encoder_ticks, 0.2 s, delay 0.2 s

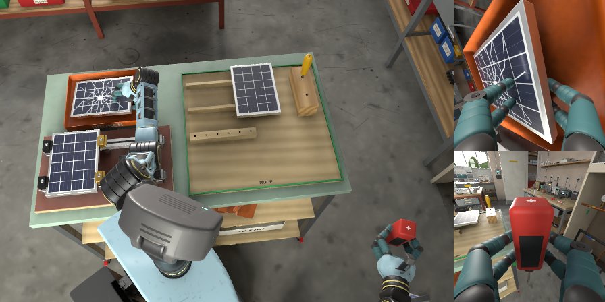R joints -8 58 6 118 81 -29 67, 551 -274 1154, 82 50 -27, 53 -85 3, 34, tips 19 -24 130, 19 26 131, -19 25 131, -19 -25 131. L joints 22 26 50 61 145 83 -108, 274 731 915, -35 47 -81, 48 -65 -59, 45, tips 19 31 131, 19 -31 131, -19 -30 131, -19 32 130. Torso joints 821. Base. Camera 41 -169 2145, 29 34 -89, 77 -64 1
1954,2712,2119,3396,2970,1721,2813,34,19,-24,130,19,26,131,-19,25,131,-19,-25,131,2294,2348,2619,2745,3698,2996,820,45,19,31,131,19,-31,131,-19,-30,131,-19,32,130,821,0,0,2048

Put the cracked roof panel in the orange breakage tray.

1954,2712,2118,3396,2968,1722,2814,20,19,13,108,18,-27,91,-20,-28,91,-20,27,91,2358,2365,2710,2709,3730,3002,730,51,18,34,131,19,-33,131,-19,-33,131,-19,36,130,822,0,0,2048
